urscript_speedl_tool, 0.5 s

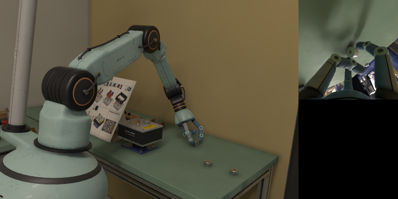R 219 455 1236, 39 85 -36, 61 -53 -59, 43, tips 0 28 102, 26 15 146, -26 15 146. Base. Camera 472, 1 22 98, 100 -5 0

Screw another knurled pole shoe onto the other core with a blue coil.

speedl(in_tool([-0.001, -0.006, 0.010, -0.47, 0.01, 0.01]), a=5)
rq_move(179)
set_thumb([0.000, 0.000, 0.000])
set_index([0.000, 0.000, 0.000])
set_middle([0.000, 0.000, 0.000])
set_base([0.000, 0.000, 0.000])
